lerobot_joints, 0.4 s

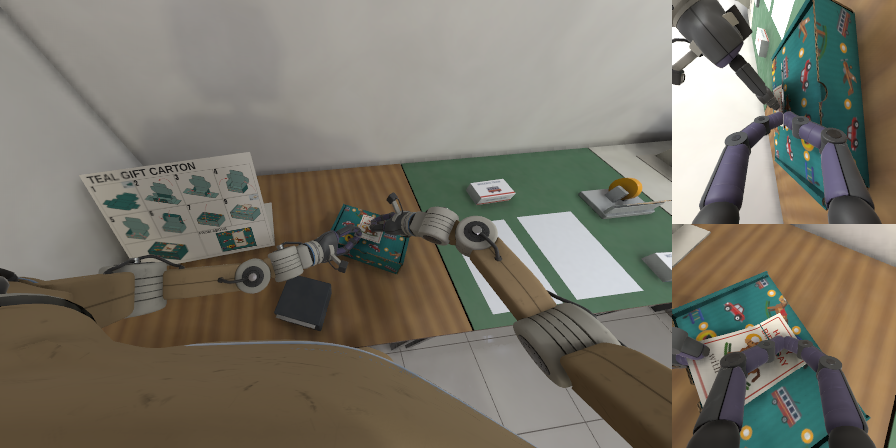R joints 36 7 -41 68 -38 -35 123, 512 -4 87, 45 54 -71, 77 -64 0, 0, tips 0 -6 144, 0 4 145. L joints 22 29 -71 96 15 -20 48, 435 41 102, 71 -60 -37, -42 6 -90, 0, tips 0 5 145, 0 -6 145. Torso joints 578. Base. Head 14 55. Camera 84 18 657, 56 14 -82, 24 -97 0
{"right_j1.pos": 35.8, "right_j2.pos": 6.8, "right_j3.pos": -40.7, "right_j4.pos": 68.3, "right_j5.pos": -38.5, "right_j6.pos": -34.9, "right_j7.pos": 122.8, "right_grip.pos": 0, "right_thumb_x.pos": 0.0, "right_thumb_y.pos": -5.8, "right_thumb_z.pos": 144.3, "right_index_x.pos": 0.0, "right_index_y.pos": 4.4, "right_index_z.pos": 145.1, "left_j1.pos": 21.7, "left_j2.pos": 28.9, "left_j3.pos": -71.4, "left_j4.pos": 96.0, "left_j5.pos": 14.9, "left_j6.pos": -19.6, "left_j7.pos": 47.7, "left_grip.pos": 0, "left_thumb_x.pos": 0.0, "left_thumb_y.pos": 5.2, "left_thumb_z.pos": 144.6, "left_index_x.pos": 0.0, "left_index_y.pos": -5.7, "left_index_z.pos": 145.4, "t1.pos": 577.9, "forward.pos": 0.0, "left.pos": 0.0, "turn_left.pos": 0.0, "pan.pos": 14.0, "tilt.pos": 55.0}

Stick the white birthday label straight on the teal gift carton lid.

{"right_j1.pos": 35.9, "right_j2.pos": 6.5, "right_j3.pos": -41.1, "right_j4.pos": 66.6, "right_j5.pos": -37.7, "right_j6.pos": -34.5, "right_j7.pos": 122.0, "right_grip.pos": 0, "right_thumb_x.pos": 0.0, "right_thumb_y.pos": 13.4, "right_thumb_z.pos": 133.8, "right_index_x.pos": 0.0, "right_index_y.pos": -24.0, "right_index_z.pos": 127.5, "left_j1.pos": 26.5, "left_j2.pos": 30.1, "left_j3.pos": -68.2, "left_j4.pos": 99.3, "left_j5.pos": 1.3, "left_j6.pos": -27.8, "left_j7.pos": 59.6, "left_grip.pos": 3, "left_thumb_x.pos": 0.0, "left_thumb_y.pos": 10.9, "left_thumb_z.pos": 144.9, "left_index_x.pos": 0.0, "left_index_y.pos": -11.6, "left_index_z.pos": 146.0, "t1.pos": 577.4, "forward.pos": 0.2, "left.pos": 0.0, "turn_left.pos": 0.0, "pan.pos": 14.0, "tilt.pos": 55.0}
